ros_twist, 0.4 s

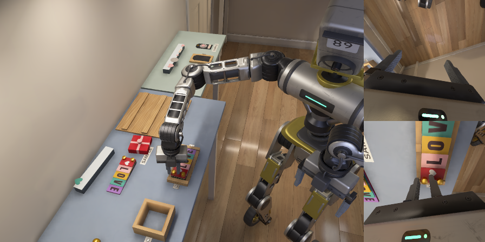R 503 -270 47, 0 0 -100, -76 65 0, 24. L 357 187 268, 0 0 -100, 0 100 0, 110. Base. Camera 873 313 952, -43 -59 -68, -78 63 -5

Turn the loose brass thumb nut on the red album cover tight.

right_twist: {linear: {x: -0.004, y: 0.007, z: 0.093}, angular: {x: 0.00, y: 0.00, z: 0.00}}
right_gripper: {position: 0.024}
left_twist: {linear: {x: 0.000, y: 0.000, z: 0.000}, angular: {x: 0.00, y: 0.00, z: 0.00}}
left_gripper: {position: 0.110}
cmd_vel: {linear: {x: 0.000, y: 0.000}, angular: {z: 0.000}}
